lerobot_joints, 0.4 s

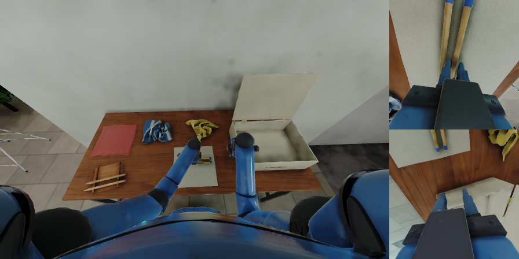R joints 2 -3 126 -1 -107 -92, 447 -235 184, 27 -3 -96, 96 0 27, 40. L joints -31 14 78 0 -92 -59, 459 -13 26, 0 0 -100, -100 0 0, 19. Torso joints 756. Base. Camera 104 -3 874, 60 -2 -80, -4 -100 0
{"right_j1.pos": 2.2, "right_j2.pos": -2.6, "right_j3.pos": 125.8, "right_j4.pos": -1.5, "right_j5.pos": -107.4, "right_j6.pos": -92.4, "right_grip.pos": 43, "left_j1.pos": -31.2, "left_j2.pos": 14.0, "left_j3.pos": 77.6, "left_j4.pos": -0.1, "left_j5.pos": -91.6, "left_j6.pos": -59.0, "left_grip.pos": 20, "t1.pos": 756.5, "forward.pos": 0.0, "left.pos": 0.0, "turn_left.pos": 0.0}

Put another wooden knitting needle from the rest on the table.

{"right_j1.pos": 2.2, "right_j2.pos": -2.6, "right_j3.pos": 125.8, "right_j4.pos": -1.5, "right_j5.pos": -107.4, "right_j6.pos": -92.4, "right_grip.pos": 43, "left_j1.pos": -31.2, "left_j2.pos": 14.0, "left_j3.pos": 79.2, "left_j4.pos": -0.1, "left_j5.pos": -93.3, "left_j6.pos": -59.1, "left_grip.pos": 20, "t1.pos": 756.5, "forward.pos": -0.1, "left.pos": 0.2, "turn_left.pos": 0.0}
